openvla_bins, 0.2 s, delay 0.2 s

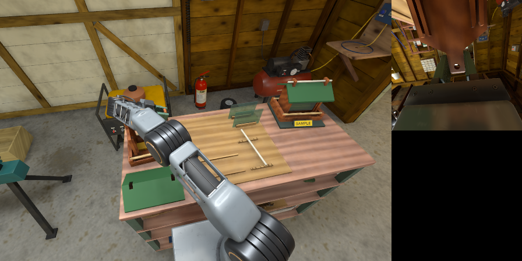R -137 -72 774, 87 9 48, -28 -71 64, 30. Base. Head -12 48. Camera 1600, 0 -67 -74

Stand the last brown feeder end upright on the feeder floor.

128 131 131 128 128 128 0 128 128 128 128 128
